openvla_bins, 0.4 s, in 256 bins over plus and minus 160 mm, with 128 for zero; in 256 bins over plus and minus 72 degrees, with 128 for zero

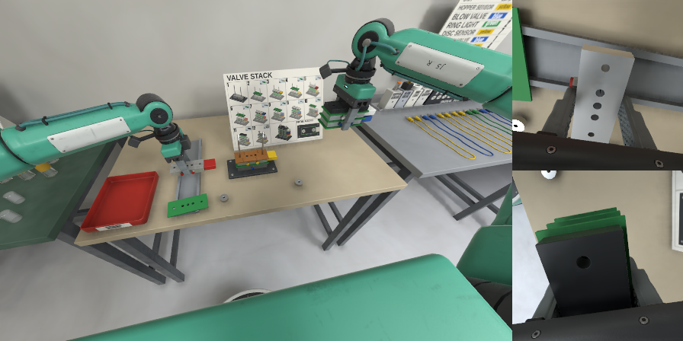R 267 -158 546, 0 68 73, -19 -72 67, 56. L -241 -16 598, 10 66 74, -21 -72 67, 46. Base. Camera 498, 0 -68 -73

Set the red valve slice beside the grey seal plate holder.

128 128 128 128 128 128 106 122 148 145 128 128 127 83 128 128 128
